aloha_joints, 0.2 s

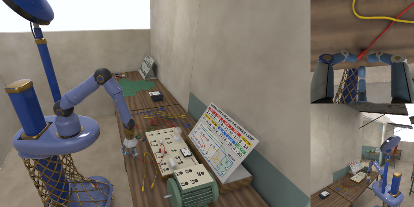R joints -1 46 -5 117 12 17 95, 455 -19 23, 0 0 -100, -32 -95 0, 28, tips 0 -22 133, 19 11 133, -20 11 132. Torso joints 586. Base. Camera 639 -907 909, -2 88 -48, 100 3 1
[-0.019, 0.807, -0.079, 2.044, 0.206, 0.302, 1.660, 0.20, 0.000, -0.022, 0.133, 0.019, 0.011, 0.133, -0.020, 0.011, 0.132, 0.586, 0.000, 0.000, 0.000]

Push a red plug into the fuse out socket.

[0.000, 0.865, -0.067, 2.016, 0.206, 0.270, 1.639, 0.20, 0.000, -0.022, 0.133, 0.019, 0.011, 0.133, -0.020, 0.011, 0.132, 0.587, 0.000, 0.000, 0.000]
